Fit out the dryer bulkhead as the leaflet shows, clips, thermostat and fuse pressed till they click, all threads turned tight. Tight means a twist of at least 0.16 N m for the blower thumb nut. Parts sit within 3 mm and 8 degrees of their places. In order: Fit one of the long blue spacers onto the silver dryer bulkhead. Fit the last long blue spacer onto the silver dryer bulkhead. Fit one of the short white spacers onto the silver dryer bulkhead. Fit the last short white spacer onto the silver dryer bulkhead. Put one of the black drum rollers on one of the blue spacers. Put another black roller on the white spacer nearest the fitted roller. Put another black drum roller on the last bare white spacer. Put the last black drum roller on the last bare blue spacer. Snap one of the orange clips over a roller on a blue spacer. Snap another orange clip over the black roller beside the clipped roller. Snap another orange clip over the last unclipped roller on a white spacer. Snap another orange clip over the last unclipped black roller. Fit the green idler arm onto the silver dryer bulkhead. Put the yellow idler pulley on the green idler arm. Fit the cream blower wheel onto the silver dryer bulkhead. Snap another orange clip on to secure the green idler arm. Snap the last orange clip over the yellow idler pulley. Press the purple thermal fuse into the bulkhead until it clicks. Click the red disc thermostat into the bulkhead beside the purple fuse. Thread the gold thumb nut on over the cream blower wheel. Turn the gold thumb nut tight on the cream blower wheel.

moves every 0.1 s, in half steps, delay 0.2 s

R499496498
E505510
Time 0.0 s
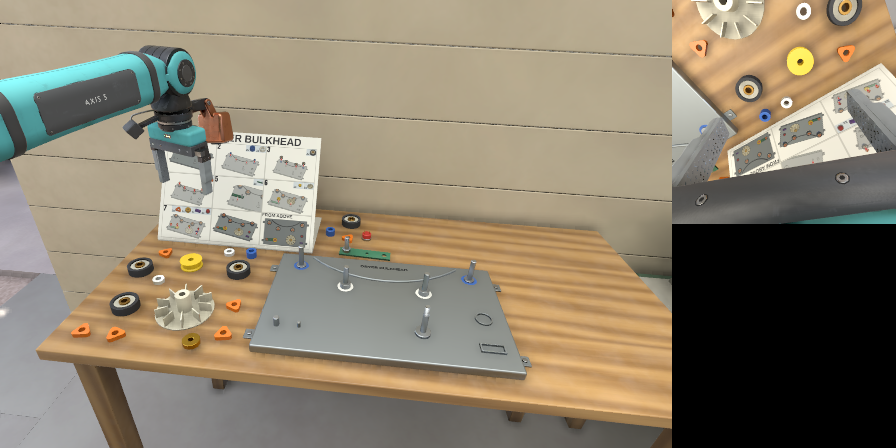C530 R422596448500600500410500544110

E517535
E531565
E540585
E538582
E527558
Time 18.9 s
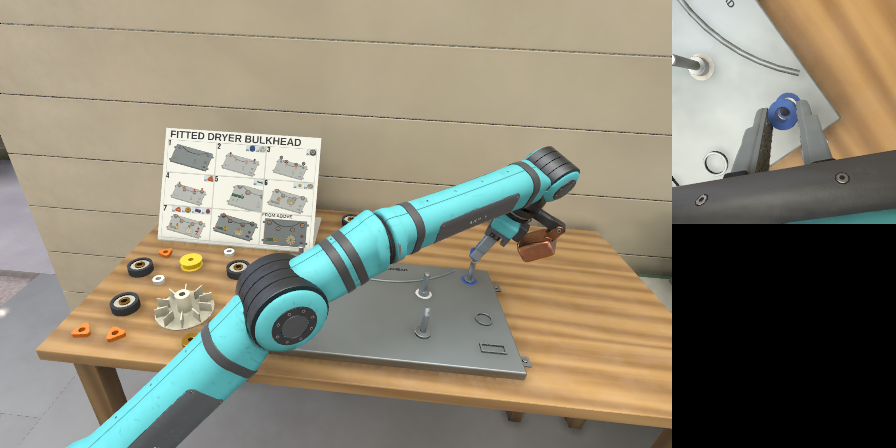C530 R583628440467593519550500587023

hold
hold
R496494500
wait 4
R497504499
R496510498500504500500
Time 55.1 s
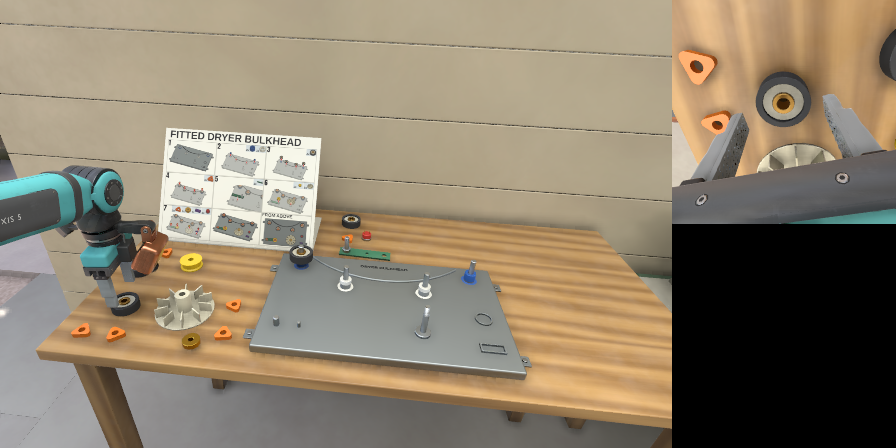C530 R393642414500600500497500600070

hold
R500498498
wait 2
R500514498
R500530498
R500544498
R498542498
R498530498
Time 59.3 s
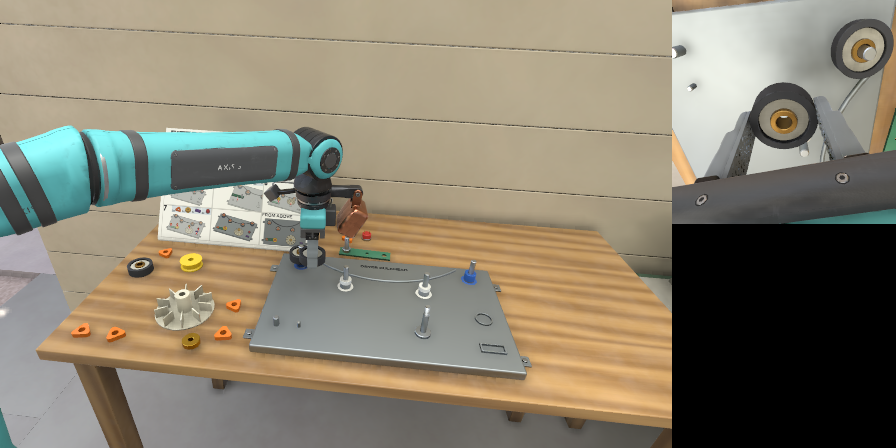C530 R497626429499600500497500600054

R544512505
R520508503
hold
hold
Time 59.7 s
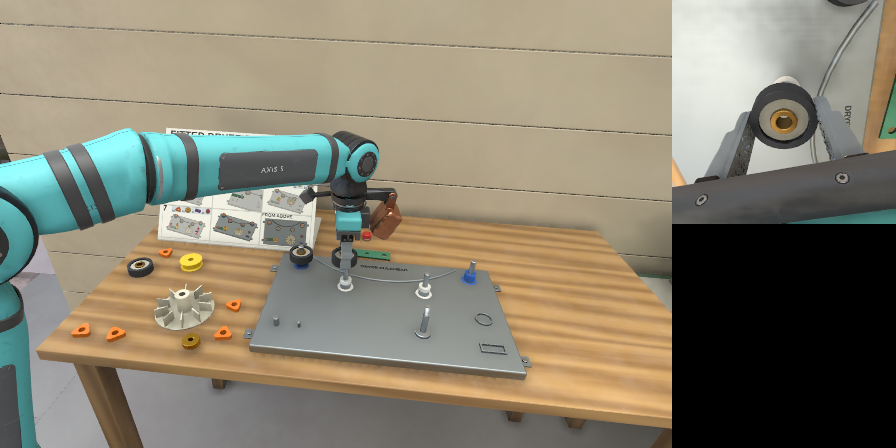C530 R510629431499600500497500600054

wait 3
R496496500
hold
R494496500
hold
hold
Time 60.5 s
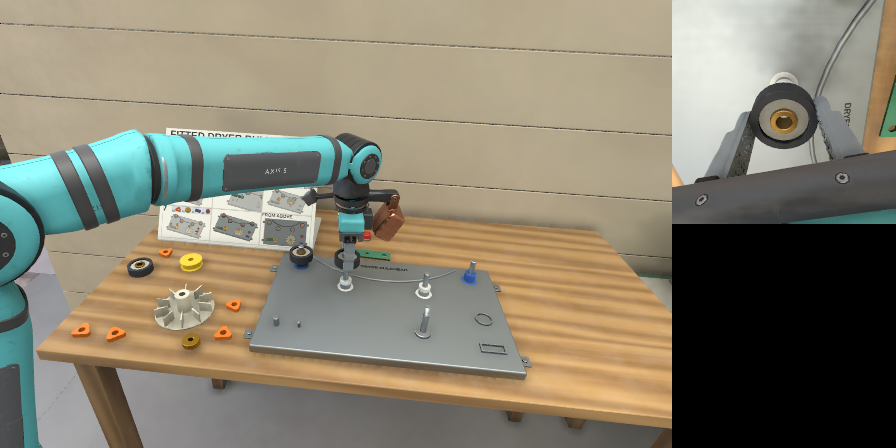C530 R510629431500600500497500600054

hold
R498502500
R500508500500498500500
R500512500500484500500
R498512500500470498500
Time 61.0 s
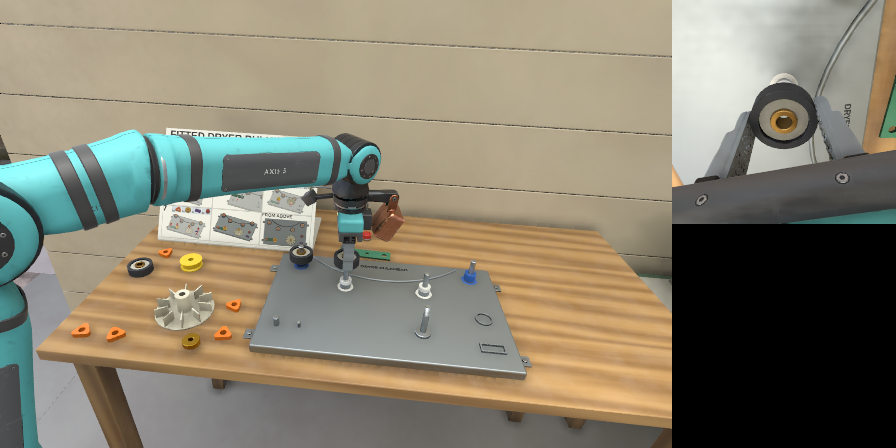C530 R510630431500600500496500600054

R496510500500458498500
R496514500500458498500
R498532500500470500500
R498548500
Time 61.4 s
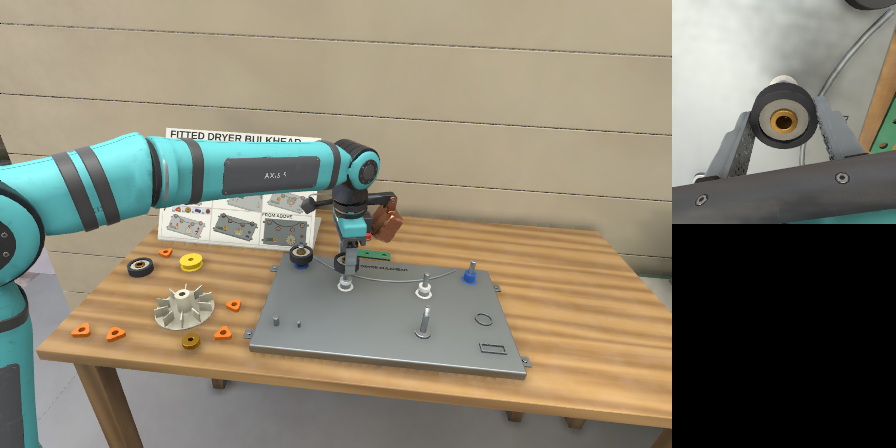C530 R510633431501600500475501597054

R498542499
R498524499
hold
hold
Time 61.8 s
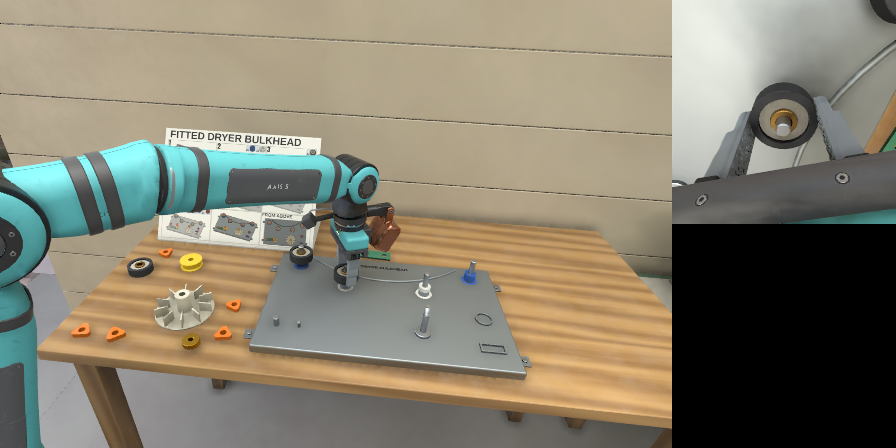C530 R510640431500600500469500595054

R498500499500500500513
hold
hold
hold
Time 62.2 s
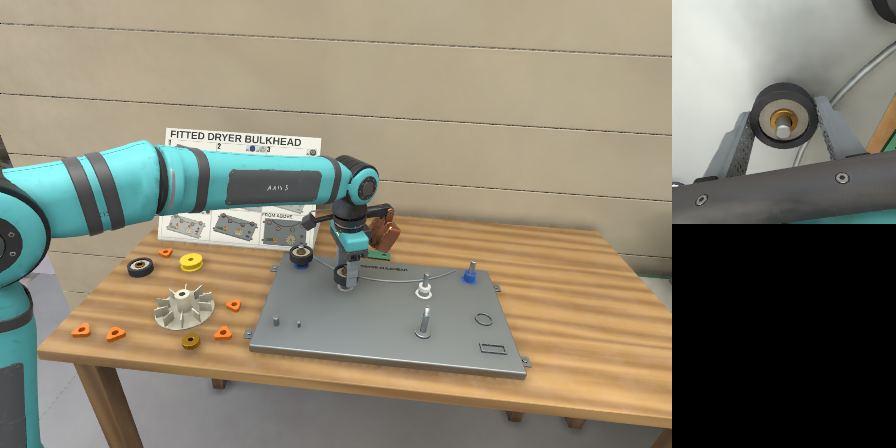C530 R510641431500600500469500595067

R496490499
R496472499
R492450499
R463434503
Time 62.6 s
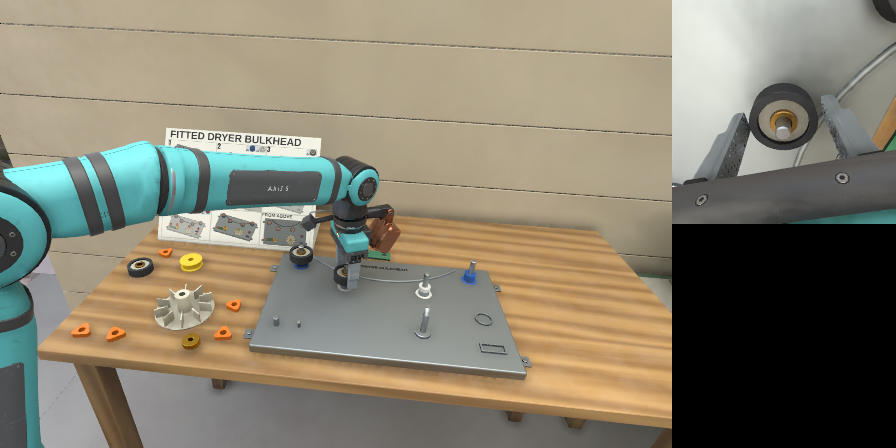C530 R510640431500600500469500595067

R430432507500500500503
R395450512
R376470514
R366488518
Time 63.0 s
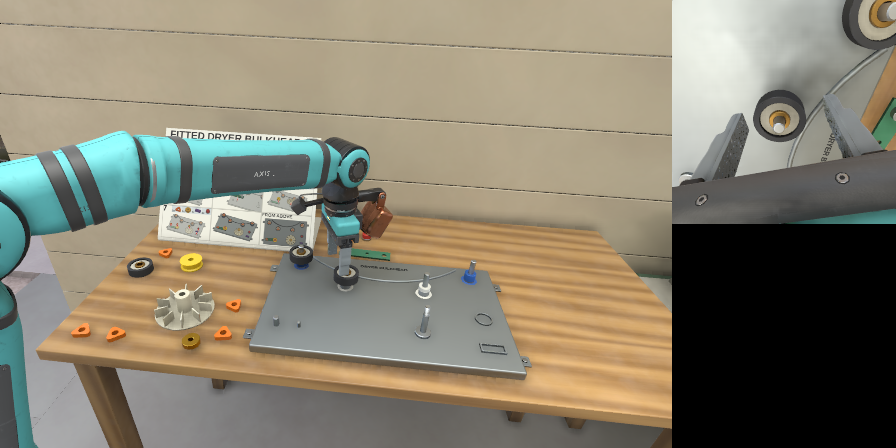C530 R500629432500600500469500595070

R362494516
R362496516
R363496514
R364496517
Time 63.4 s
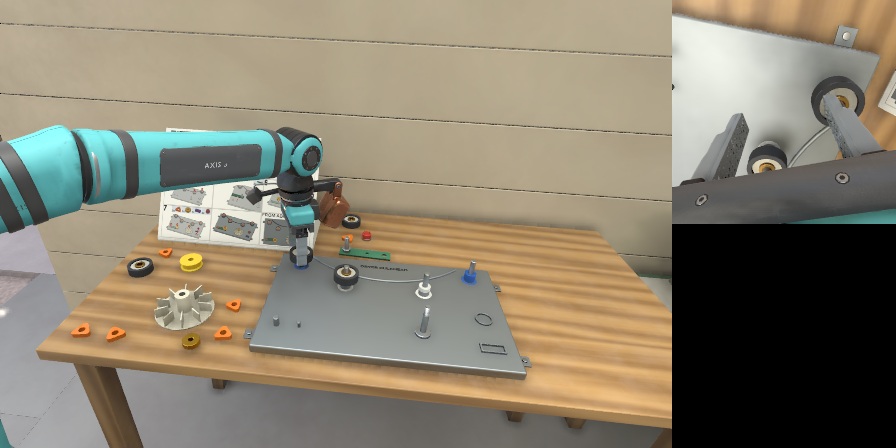C530 R476628435500600500469501595070

R365496515
R362498516
R363498515
R362498516
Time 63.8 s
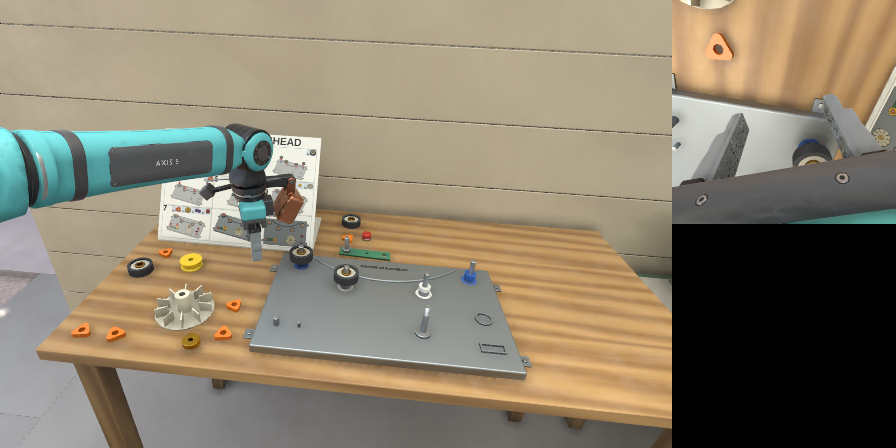C530 R453628438501600500469501595070

R364496517
R364498517
R364498517
R365502515
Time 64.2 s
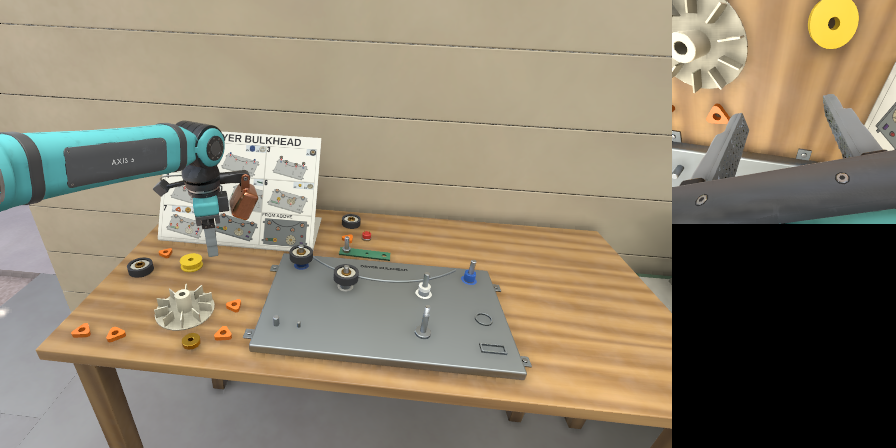C530 R428628441501600500469501595070

R365504515
R367514516
R373526516
R393542514
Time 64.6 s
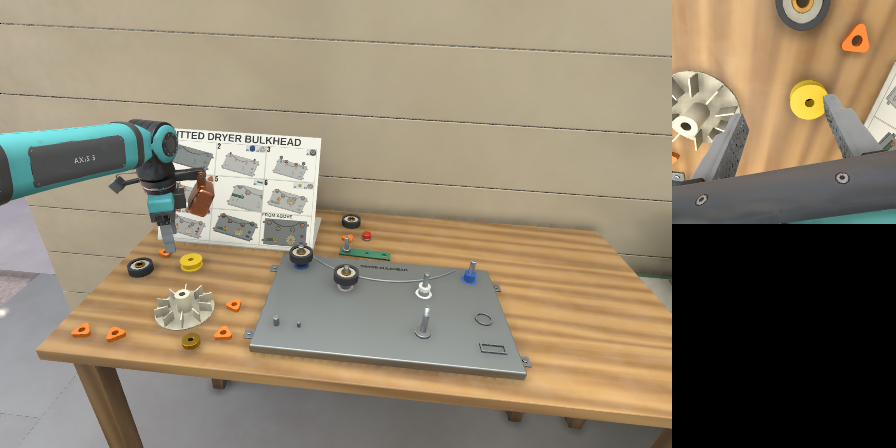C530 R405629444501600500469501595070

R417554511
R448552506
R472544503
R492524499
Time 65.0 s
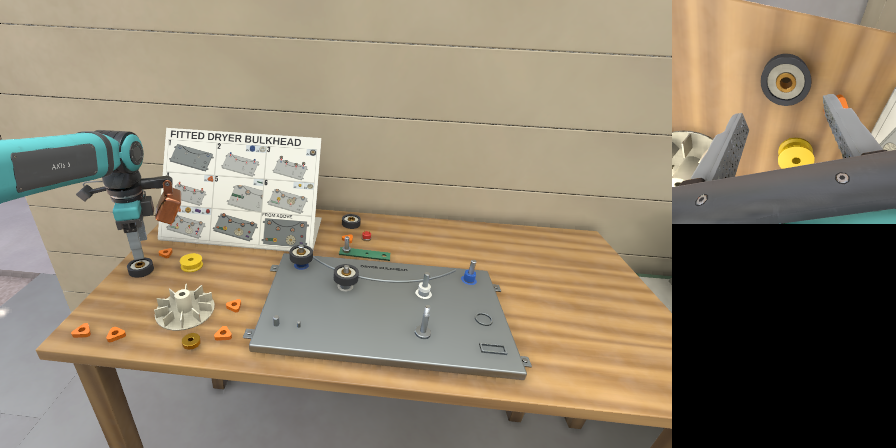C530 R388638446501600500469501595070

R498510499
hold
hold
hold
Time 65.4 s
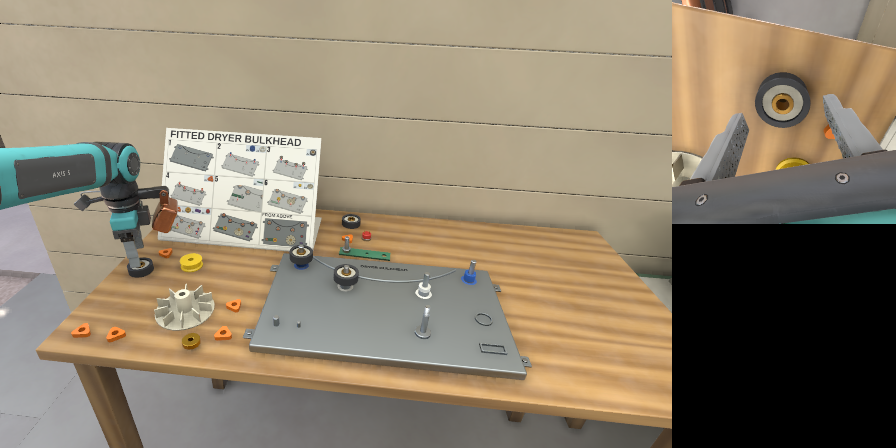C530 R387642447500600500469500595070

hold
R501498496
R503498497
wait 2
R501496498
hold
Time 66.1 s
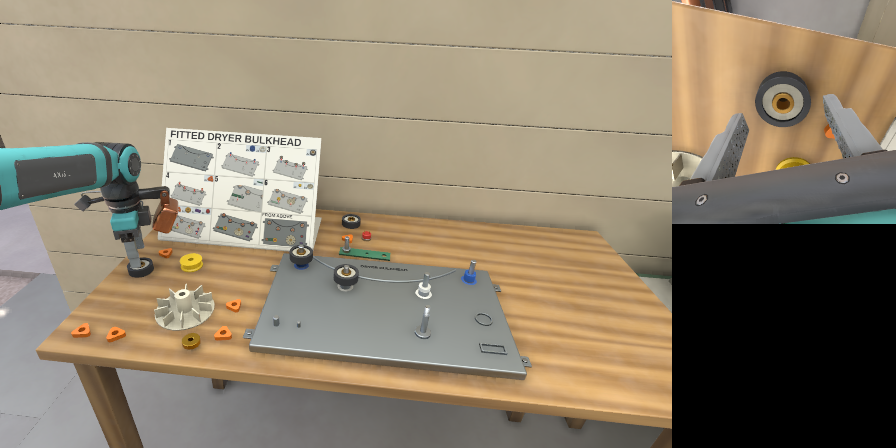C530 R387642447500600500469500595070

hold
R499514496
R499530496
R499544496
R501542498
R501528498
R501514498
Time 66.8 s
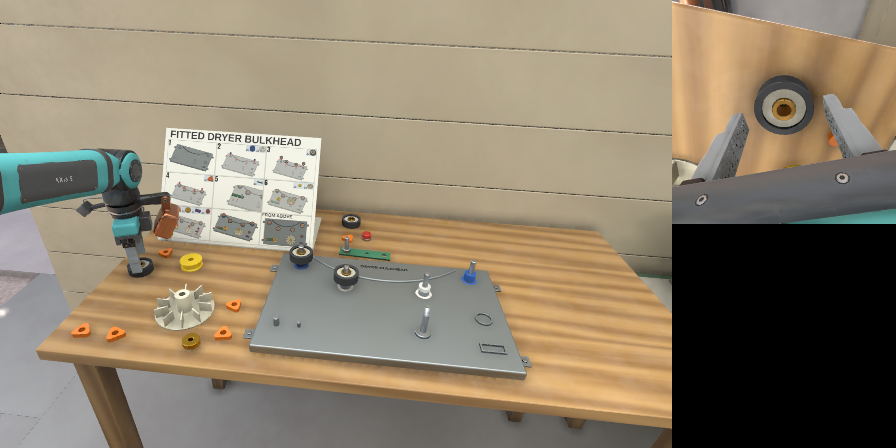C530 R387648446500600499469500595070

hold
hold
hold
R501496498502500501460
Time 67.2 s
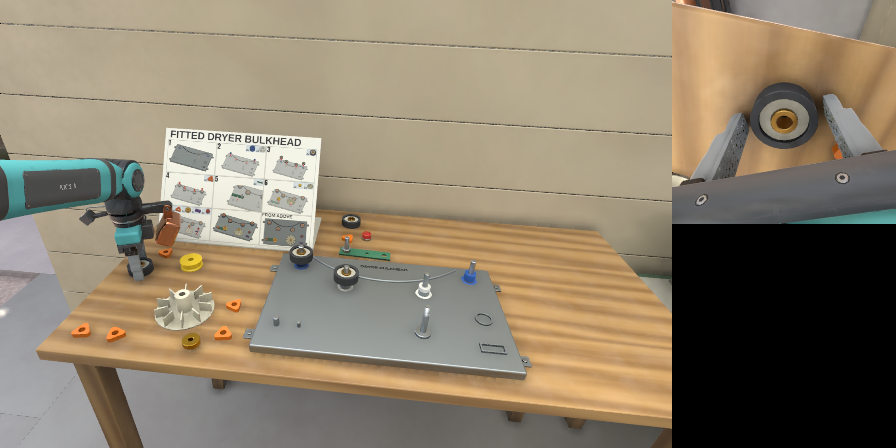C530 R387651446500600500469500595070

R501496498502500501460
R501496498500500500460
R500496500500500500490
R500484500500500500490
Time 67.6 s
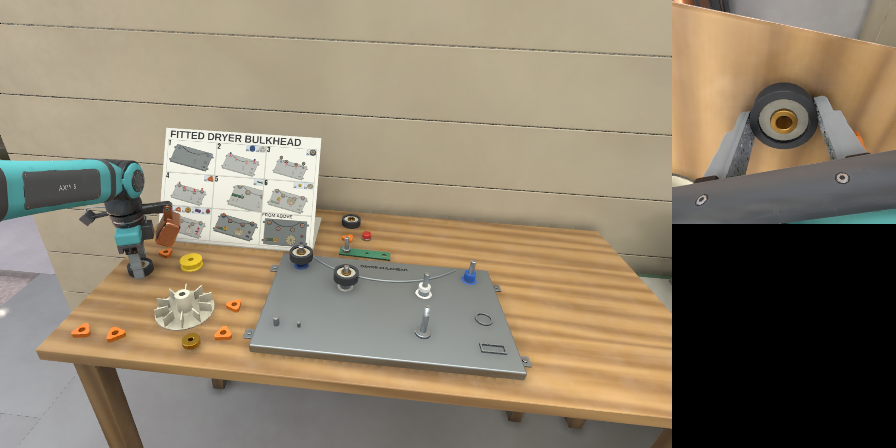C530 R388651446500600500469500595055

R501462498500500500490
R508432496
R519404494
R544392493
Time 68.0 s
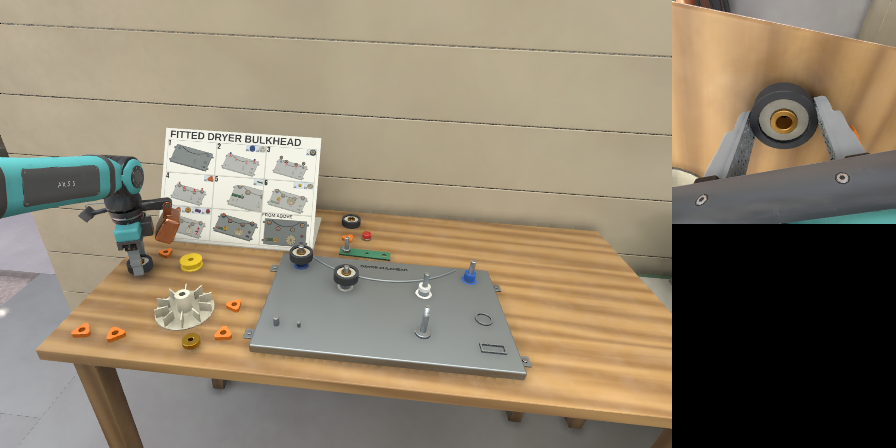C530 R388646446500600500469500595055

R573400490
R601426486
R619454484
R628476481501500498500
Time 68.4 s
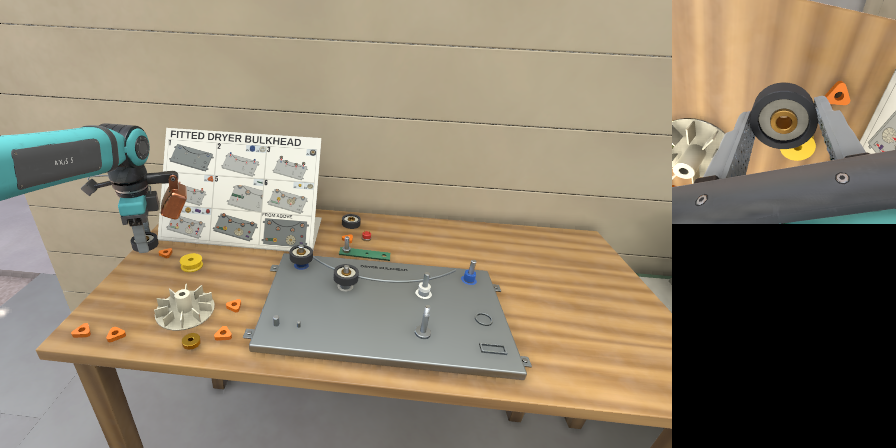C530 R399629445499600500469500595055

R632488482
R635494480
R634498482
R634500482
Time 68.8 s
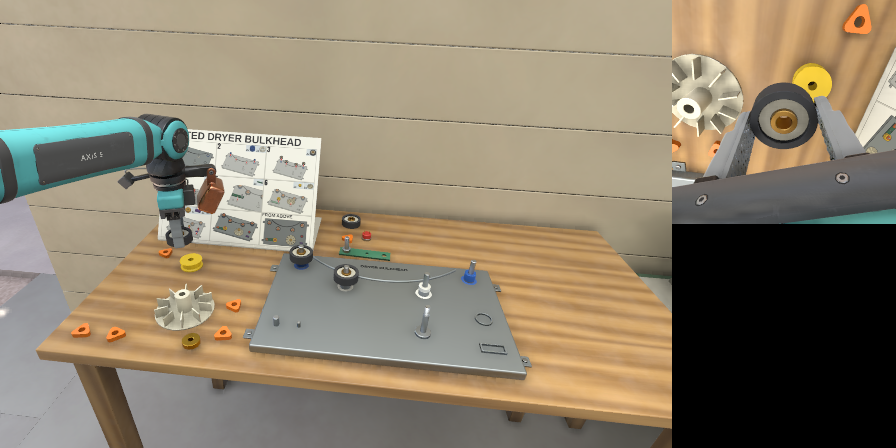C530 R422626442499600500469499595055

R634498482
R636498483
R634500482
R634498482
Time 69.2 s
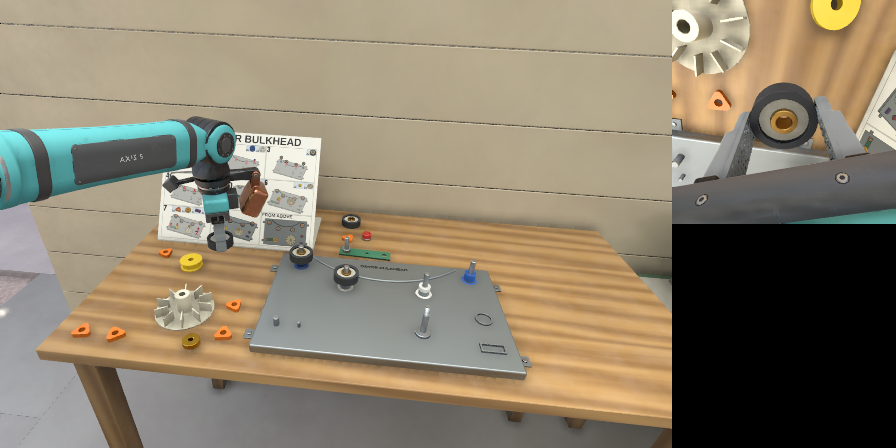C530 R445626439499600500469499595055

R634498482
R634498482
R634500482
R634498482
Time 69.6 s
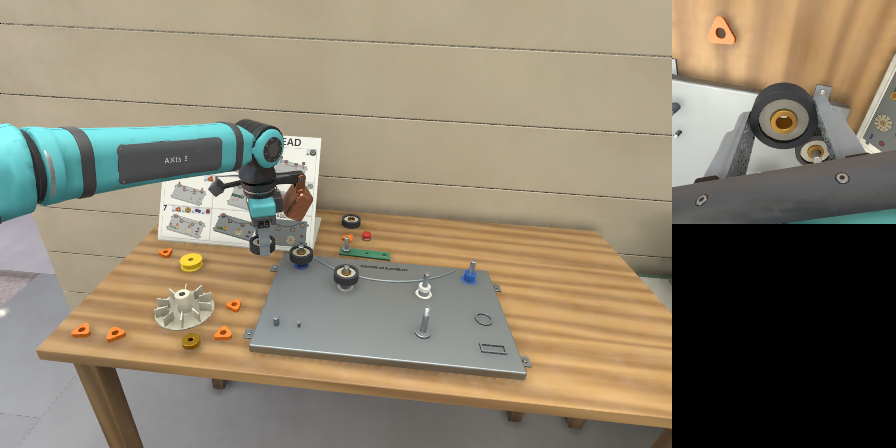C530 R469626436499600500469499595055

R633498484
R633498484
R633500484
R634498482
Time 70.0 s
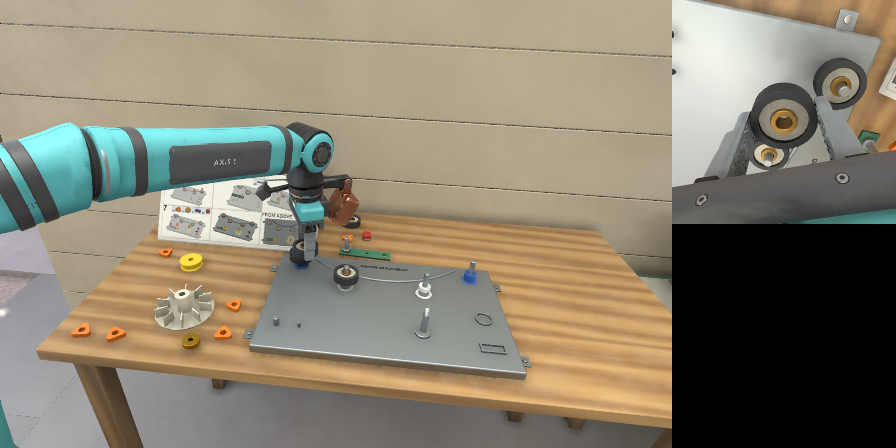C530 R493626434500600500469499595055

R632498482
R631498484
R631498484
R631498484
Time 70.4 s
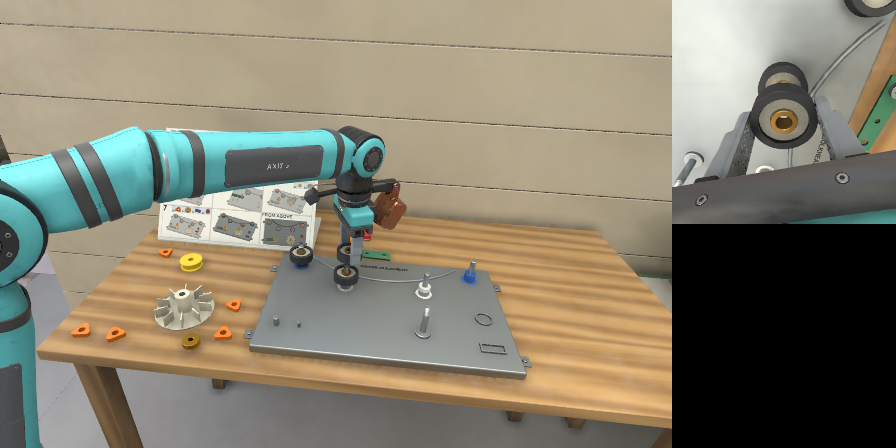C530 R517626431500600500469499595055

R630498483
R621500484
R609504487
R586508488
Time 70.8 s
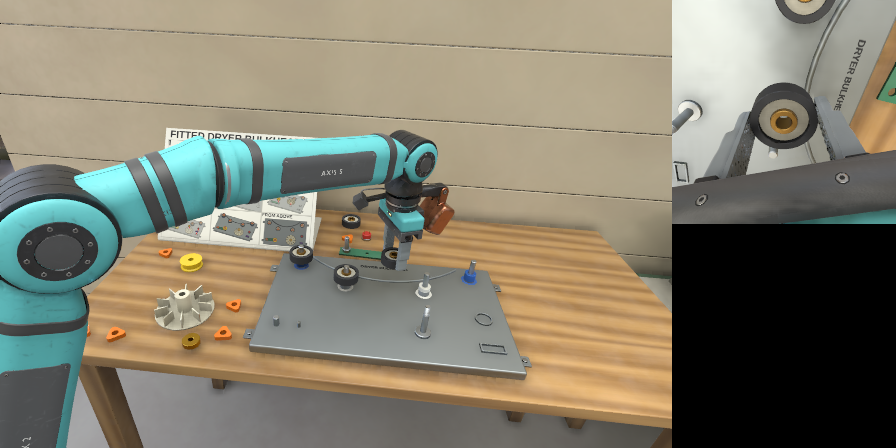C530 R540626428500600500469499595055

R557510491
R531508495
R511502497
hold
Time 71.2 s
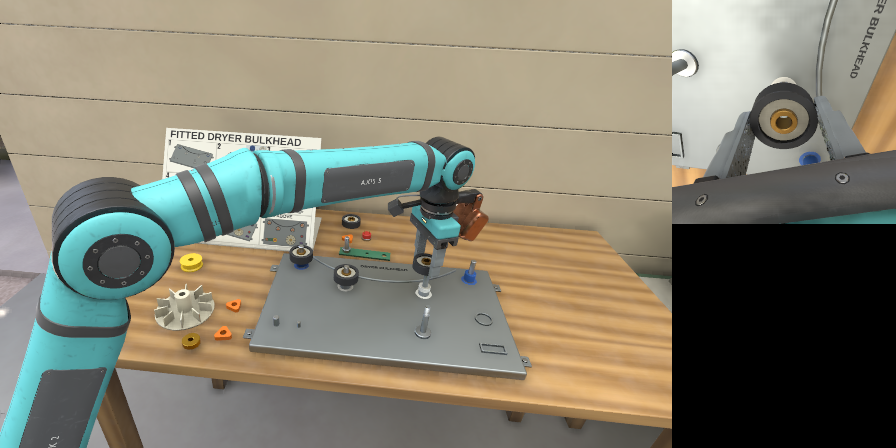C530 R553629426500600500469500595055

R498496499
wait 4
R494494500
hold
hold
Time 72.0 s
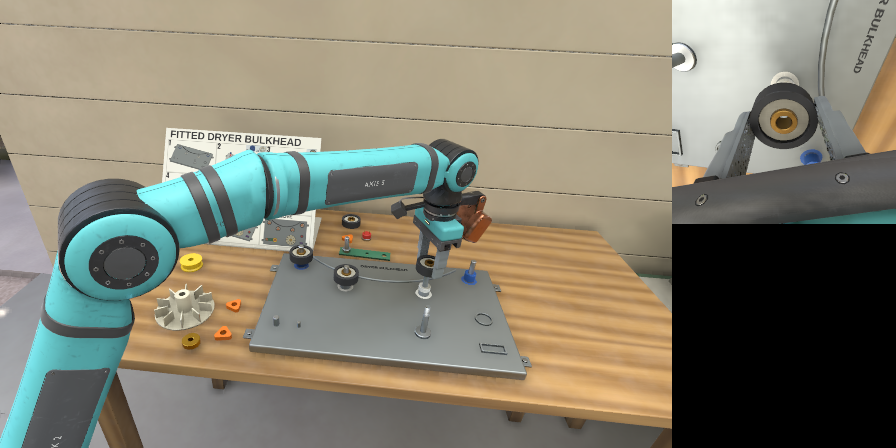C530 R554629426500600500469500595055

hold
hold
R499504502
R499512502500498500500
R499516502500486500500
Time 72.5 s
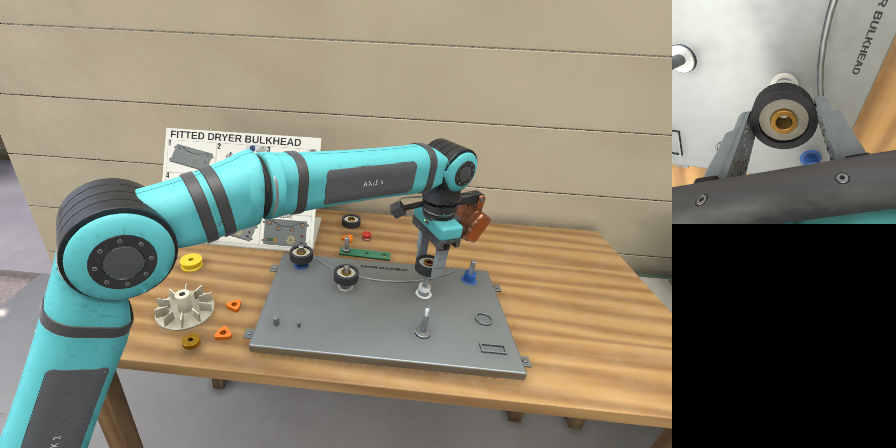C530 R553629426500600500469500595055

R498512499500470500500
R498508499500458500500
R498512499500458500500
R498530499500470500500
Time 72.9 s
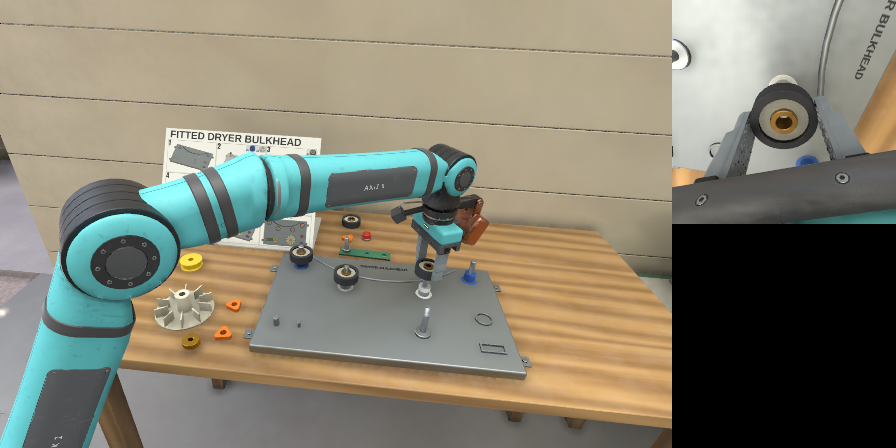C530 R554632427500600500459500591055

R498546499
R497542501
R497524501
hold
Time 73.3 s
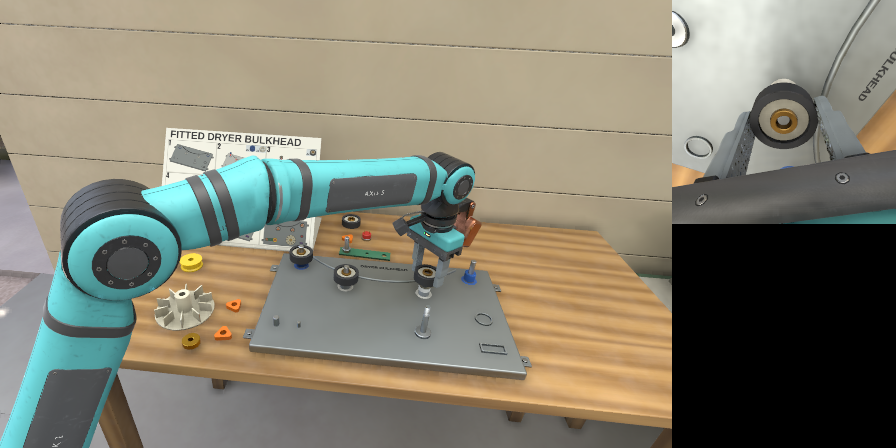C530 R554639427500600500444500583055

hold
R498500499501500498512
hold
hold
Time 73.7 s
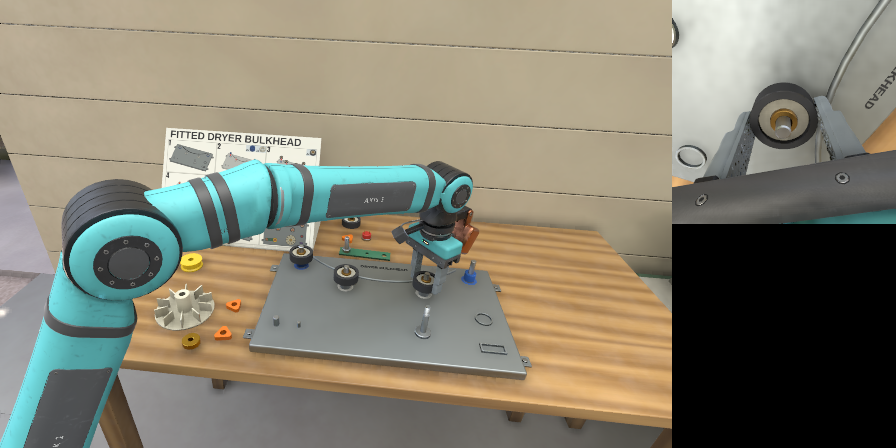C530 R554640427500600500444500583058

hold
R496490499
R496470499
R495448504500502500500
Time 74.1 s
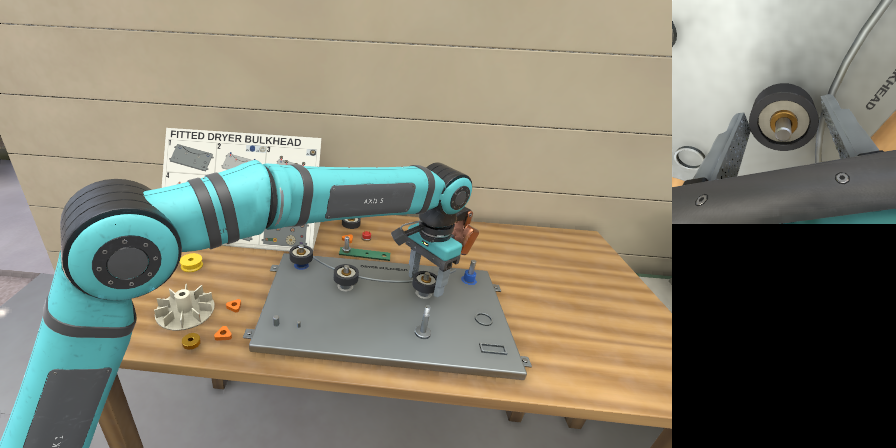C530 R554641427500600500444500583067

R484432530499512502500
R469434564498522503500
R453452598497530505500
R445472614497534505500
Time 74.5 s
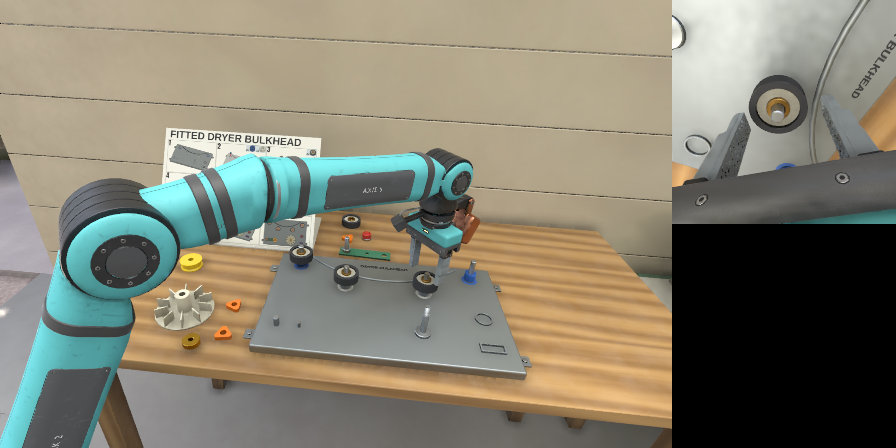C530 R551631432499600500449500586067

R440488622497536505500
R441494625499536506500
R440494625500536506500
R441496624500536506500
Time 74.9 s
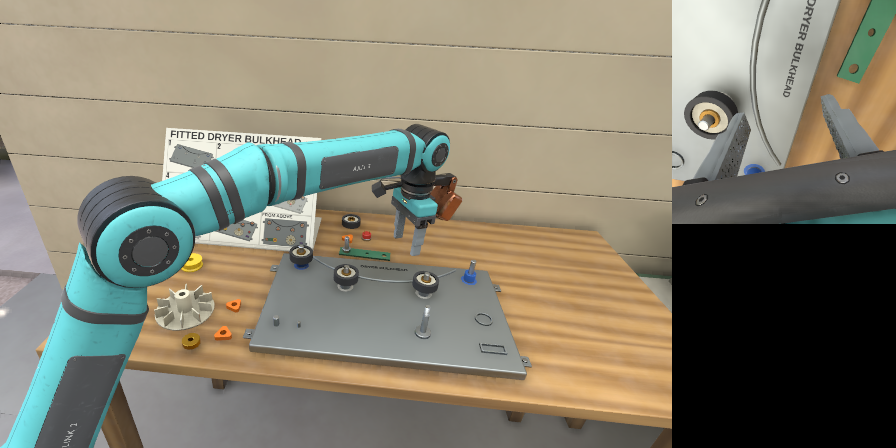C530 R542628453496600498469500595067

R440496625498536506500
R442496625501536506500
R441498625501536506500
R442500625501536506500
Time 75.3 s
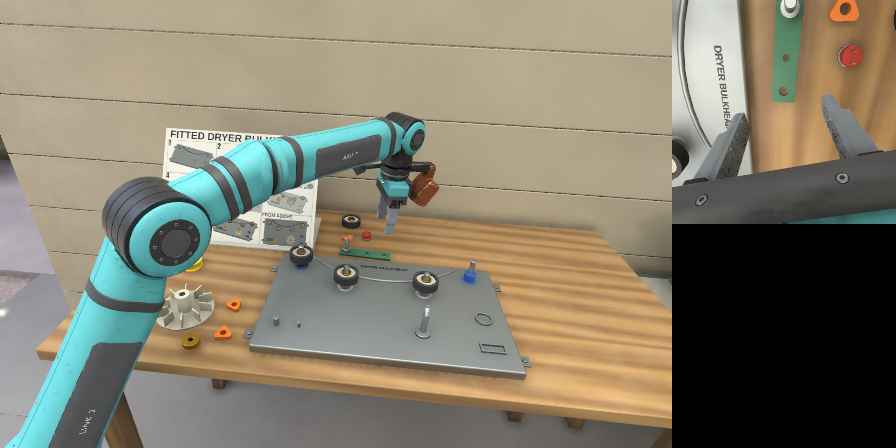C530 R532628475492600499491500600067

R440506626502536506500
R443514623502534506500
R448528606500532506500
R457538586501528506500
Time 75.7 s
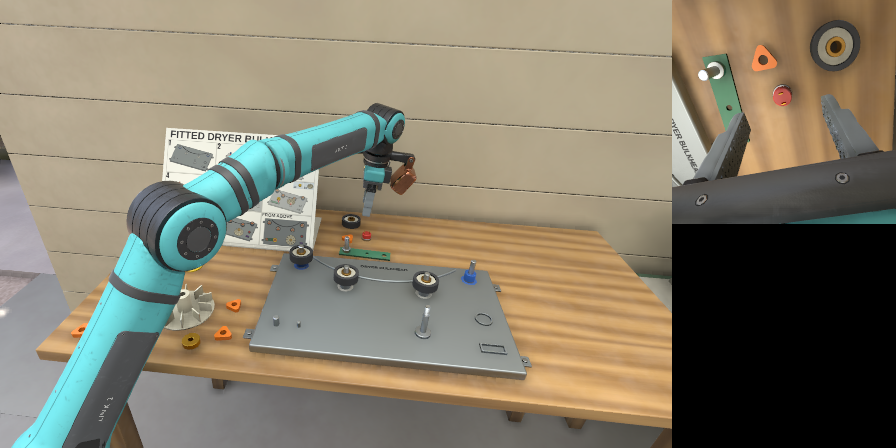C530 R522630497489599502513500599067

R472540556501520504500
R484536530502512502500
R492520510502506499500
hold
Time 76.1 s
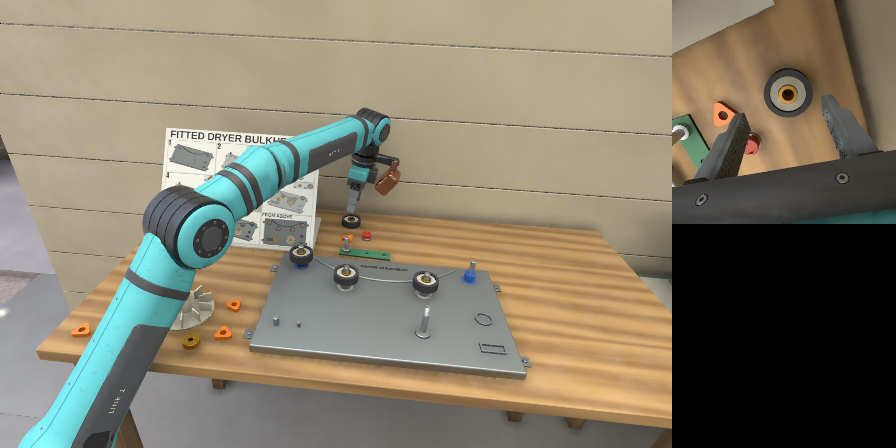C530 R516637510487599503527500596067

hold
hold
R499520498
R498542499
R498560499
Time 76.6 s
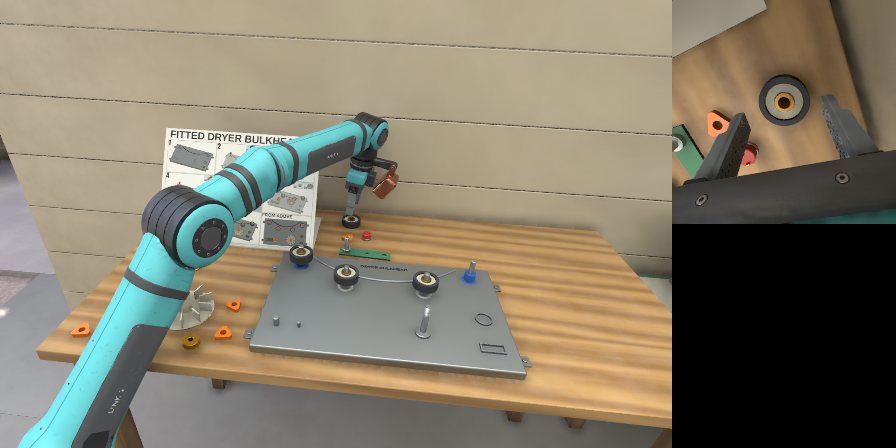C530 R516639510487599504528500596067

R498556499
R498538499
R498518499
hold
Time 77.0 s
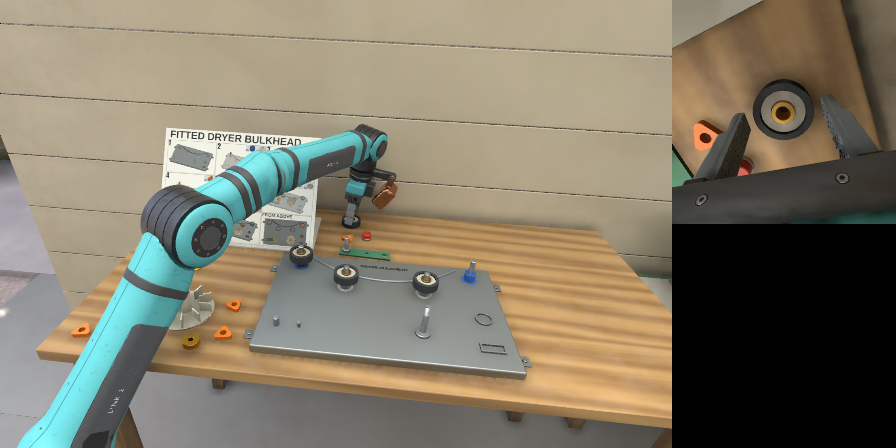C530 R516649510487599504528500596067

hold
R498496501
R498496501500500500460
R498496501500500500460
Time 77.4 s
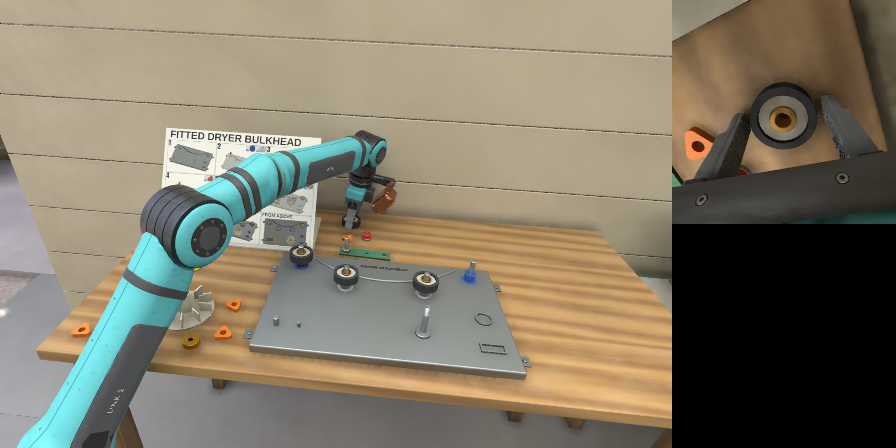C530 R516650510487599504528500596067

R499496498500500500460
R499496498500500500490
R499484498500500500490
R498462499500500500490
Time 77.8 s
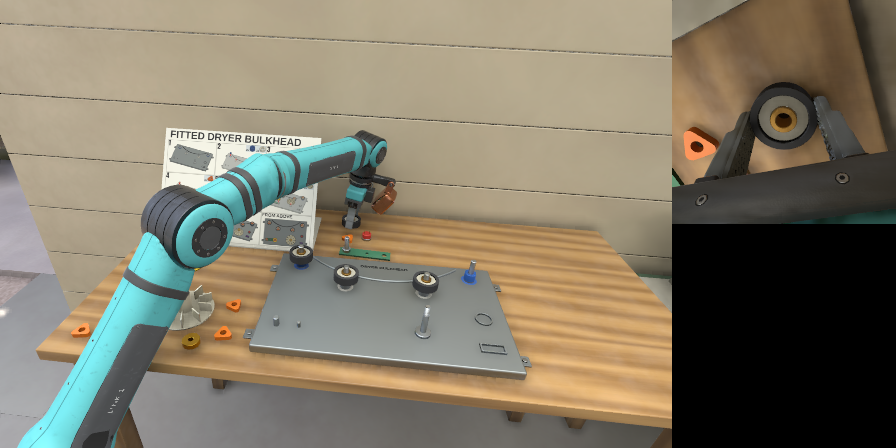C530 R516651510487599504528500596054

R502430493
R511400482
R529390464
R550398444
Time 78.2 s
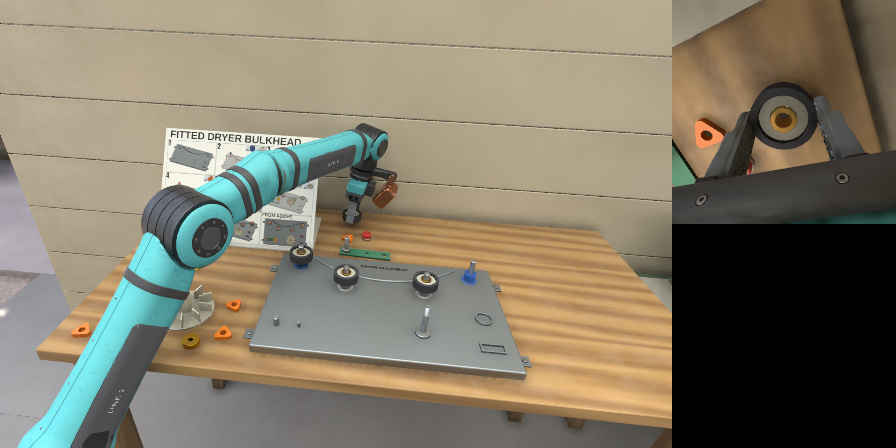C530 R517641509487599504528500596054

R570424424
R583454411
R589476403
R591490403
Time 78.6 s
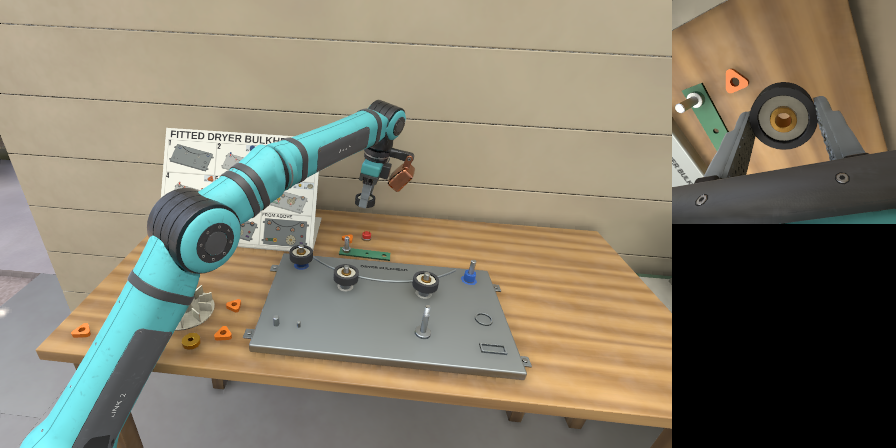C530 R530626495486599504528500596054

R590494401
R590496401
R590496401
R590496401
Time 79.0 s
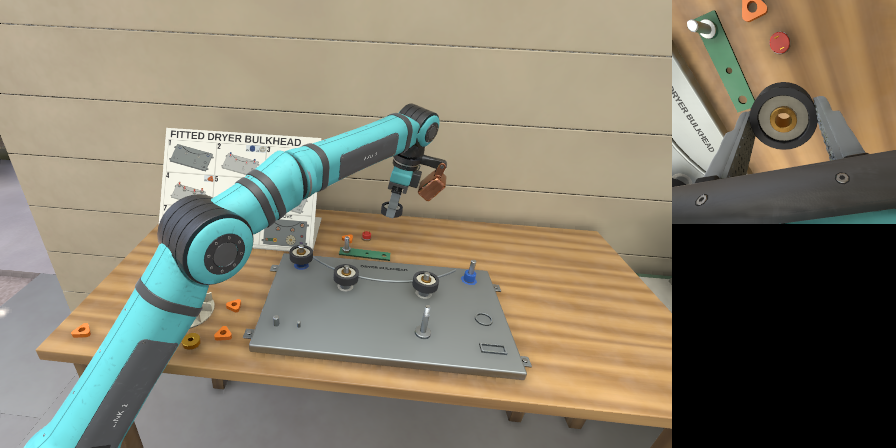C530 R545626480486599504528500596054

R592496400
R592496401
R593496402
R591498403
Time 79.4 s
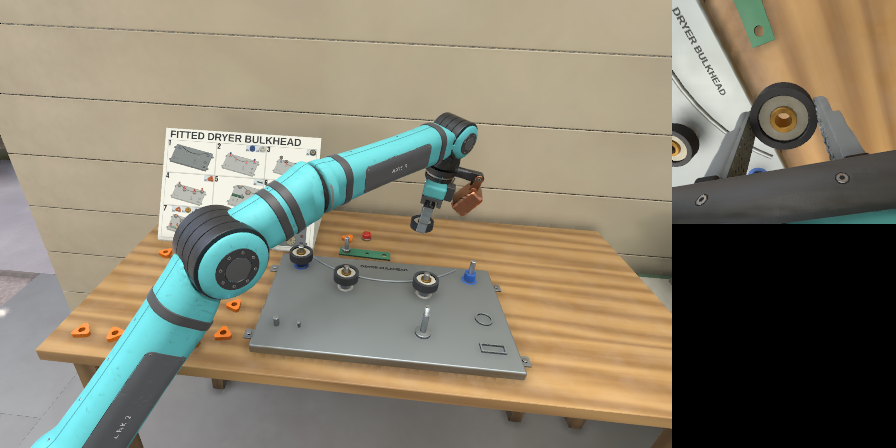C530 R561626463486599504528500596054

R585500407
R576502416
R560506433
R539510455
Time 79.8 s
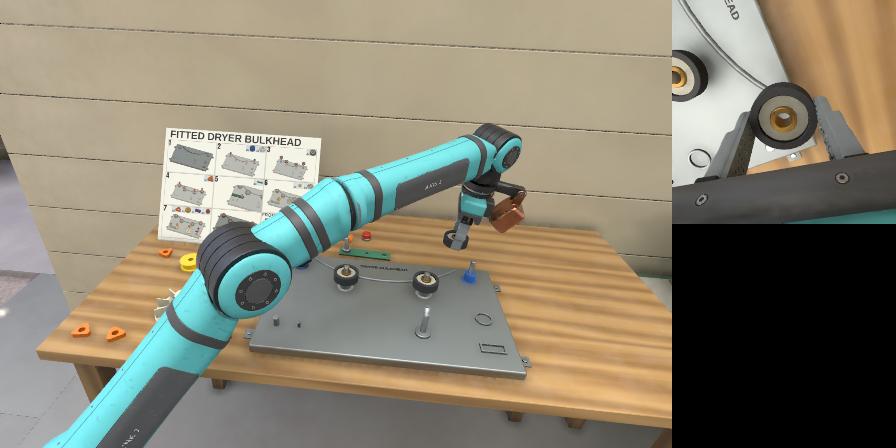C530 R577627446486599504528500596054

R521508473
R507504490
hold
hold
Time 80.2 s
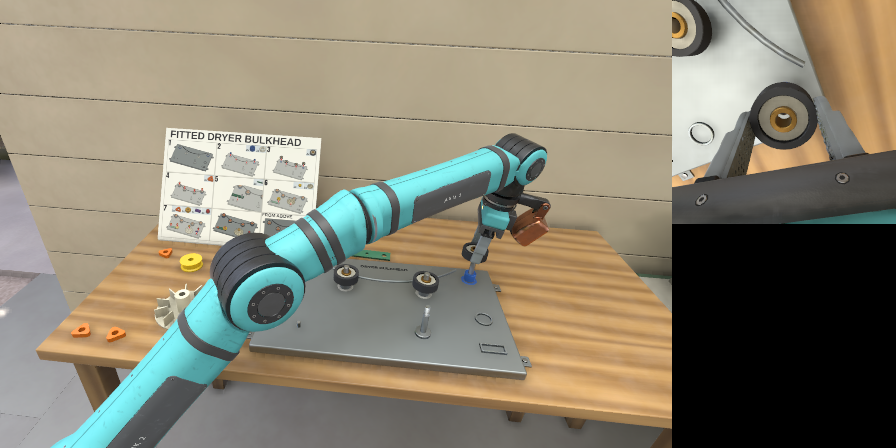C530 R583629440486599504528500596054

hold
R498502499
R498508499500498500500
R498512499500484500500
R498512499500470500500
R498510499500458500500
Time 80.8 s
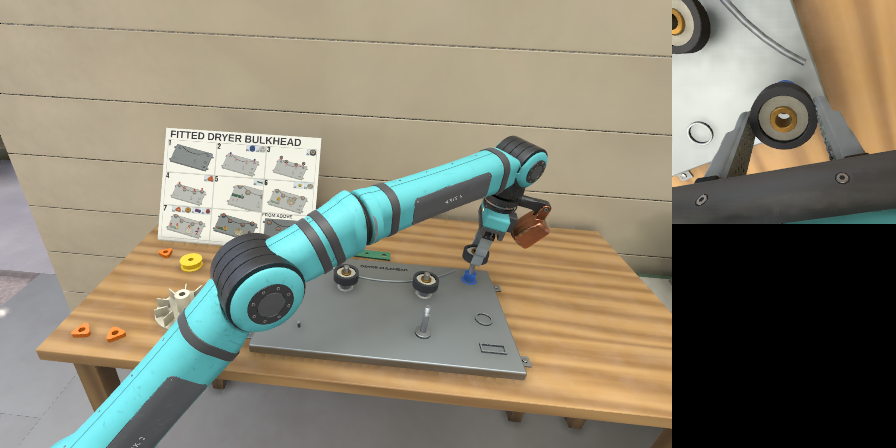C530 R583631440486599503525500597054

R498514498500458500500
R498530498500470500500
R498546500
R498540500
